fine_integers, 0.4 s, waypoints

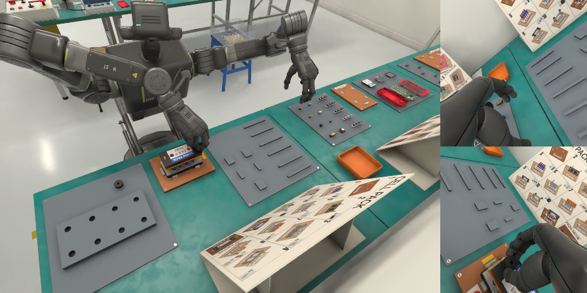R 503 -8 84, -1 0 -100, 87 49 -1, 18, tips 13 30 124, 24 62 124, 6 64 125, -10 42 56, -22 41 51. L 504 389 147, 0 -1 -100, -100 -1 0, 74, tips 15 -2 124, 24 -91 126, 7 -91 125, -10 -40 66, -21 -39 59. Base. Camera 961 -217 639, -55 36 -75, 50 86 5
50319,-791,8430,-15834,-27043,64,1768,1325,3025,12397,2352,6230,12443,643,6356,12453,-1000,4221,5603,-2160,4140,5086,50367,38859,14695,22243,-22119,55,7355,1485,-224,12421,2383,-9066,12553,651,-9092,12523,-992,-4011,6592,-2147,-3866,5946,0,0,0

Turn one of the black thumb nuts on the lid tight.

50549,-673,8435,-25273,-18617,11,321,1753,4618,11903,2258,5750,12287,611,5820,12213,-1002,4268,5558,-2129,4170,5043,50348,38815,14730,22251,-22131,52,7345,1491,-232,12423,2380,-9085,12552,644,-9035,12520,-994,-4015,6590,-2124,-3859,5948,-8,29,-4
